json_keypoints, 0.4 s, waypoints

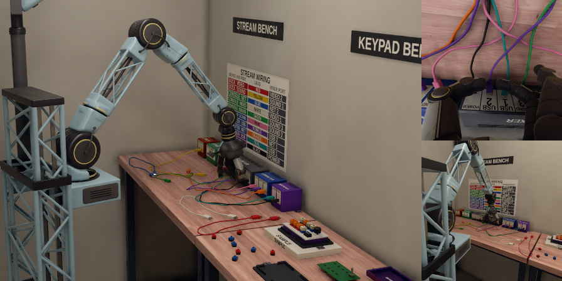R 738 -76 43, 21 -3 -98, 21 98 1, 16, tips 0 -22 159, 30 96 175, 0 18 161, -30 98 175. Base. Camera -899 -2158 818, 57 79 -23, 81 -58 1
{"arm": {"points": [712.8, -71.8, 160.4, 733.8, -93.5, 42.9, 741.6, -58.1, 43.3], "thumb": [0.0, -22.0, 158.6], "index": [30.3, 95.5, 175.2], "middle": [0.0, 17.5, 161.4], "ring": [-30.3, 98.0, 175.1]}, "base": [0.0, 0.0, 0.000]}

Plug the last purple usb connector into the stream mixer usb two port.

{"arm": {"points": [711.0, -70.0, 159.8, 728.7, -89.7, 41.5, 736.2, -56.3, 42.1], "thumb": [0.0, -20.0, 157.6], "index": [30.3, 122.8, 159.3], "middle": [0.0, 17.5, 160.4], "ring": [-30.3, 121.5, 160.0]}, "base": [-0.1, 0.0, 0.000]}
